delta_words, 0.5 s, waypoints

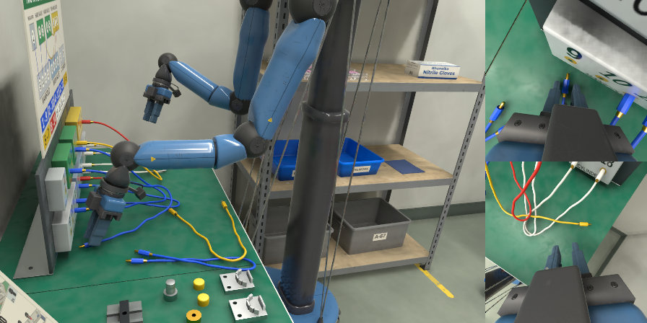R -318 466 1450, -24 89 -39, -85 0 53, 24. L -331 589 838, -34 91 -25, -59 0 81, 24. Base. Camera 613, 3 39 92, 100 -7 0

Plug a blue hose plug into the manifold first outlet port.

R right 0 L left 1 down 7 near 1 ccw 1 close 24 B500500500
